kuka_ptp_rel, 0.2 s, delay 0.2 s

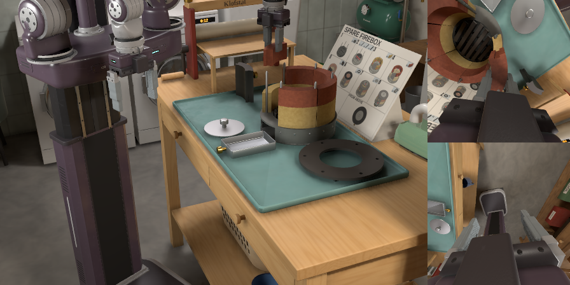R joints -13 -2 38 116 0 28 14, 327 -125 304, 0 0 -100, 0 -100 0, 94. L joints 62 20 28 104 0 28 -143, 227 503 267, 0 0 -100, -99 -15 0, 31. Torso joints 919. Base. Camera 1361 -829 792, -66 61 -45, 69 72 -4

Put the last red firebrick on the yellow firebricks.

R: PTP_REL {A1 0.10, A2 0.06, A3 0.00, A4 -0.05, A5 0.04, A6 0.00, A7 -0.14}
L: PTP_REL {A1 -0.41, A2 -0.21, A3 -0.01, A4 0.21, A5 -0.03, A6 0.00, A7 0.43}
L: GRIP(20.7)
